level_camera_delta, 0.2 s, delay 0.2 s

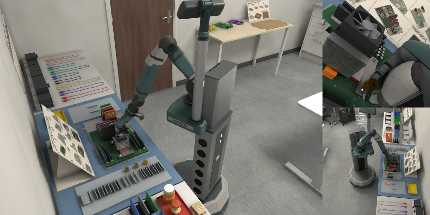R -236 1006 1176, 0 100 0, -93 0 -37, 9, tips 14 30 125, 15 65 126, 6 44 74. Base. Camera 1064, 0 57 82, 100 1 0

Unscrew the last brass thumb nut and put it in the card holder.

R500484500500500500491t500506499i500495499m500500500 B500500500
